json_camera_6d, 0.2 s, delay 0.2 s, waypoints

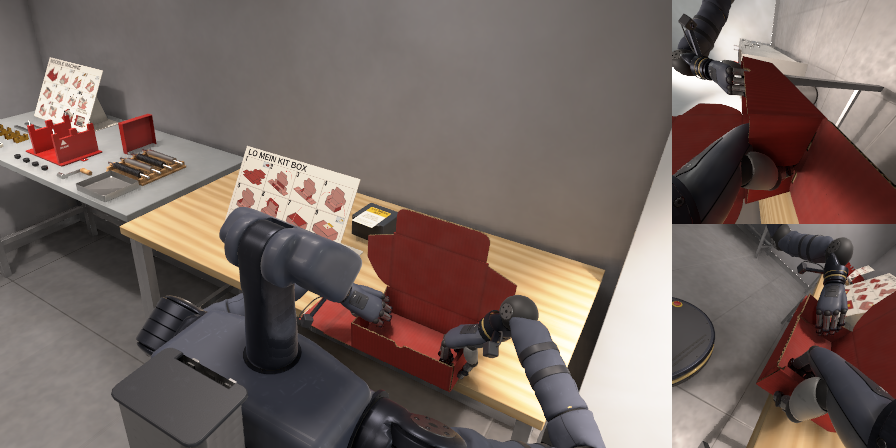R 267 328 1180, 2 88 47, -84 -25 49, 5, tips 16 38 122, 21 58 125, 4 58 125, -12 63 121, -28 58 109. L 105 241 1347, 38 39 84, -81 -30 51, 0, tips 16 -43 124, 21 -56 125, 4 -53 125, -12 -51 121, -27 -51 109. Base. Camera 1696, 2 -87 -50
{"right": {"position": [0.267, 0.328, 1.180], "rotation": [-0.544, 0.406, -0.734, -0.839, -0.245, 0.486], "gripper": 0.005, "thumb": [0.016, 0.038, 0.122], "index": [0.021, 0.058, 0.125], "middle": [0.004, 0.058, 0.125], "ring": [-0.012, 0.063, 0.121], "little": [-0.028, 0.058, 0.109]}, "left": {"position": [0.105, 0.241, 1.347], "rotation": [-0.451, 0.871, -0.194, -0.806, -0.303, 0.509], "gripper": 0.000, "thumb": [0.016, -0.043, 0.124], "index": [0.021, -0.056, 0.125], "middle": [0.004, -0.053, 0.125], "ring": [-0.012, -0.051, 0.121], "little": [-0.027, -0.051, 0.109]}, "base": [0.000, 0.000, 0.000]}

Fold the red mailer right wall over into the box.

{"right": {"position": [0.269, 0.326, 1.179], "rotation": [-0.549, 0.404, -0.732, -0.812, -0.464, 0.354], "gripper": 0.000, "thumb": [0.018, 0.061, 0.112], "index": [0.020, 0.044, 0.120], "middle": [0.004, 0.050, 0.122], "ring": [-0.012, 0.060, 0.121], "little": [-0.027, 0.055, 0.108]}, "left": {"position": [0.103, 0.250, 1.356], "rotation": [-0.462, 0.865, -0.195, -0.801, -0.313, 0.510], "gripper": 0.000, "thumb": [0.021, -0.082, 0.100], "index": [0.019, -0.032, 0.114], "middle": [0.004, -0.043, 0.119], "ring": [-0.011, -0.048, 0.120], "little": [-0.027, -0.051, 0.109]}, "base": [0.000, 0.000, 0.000]}
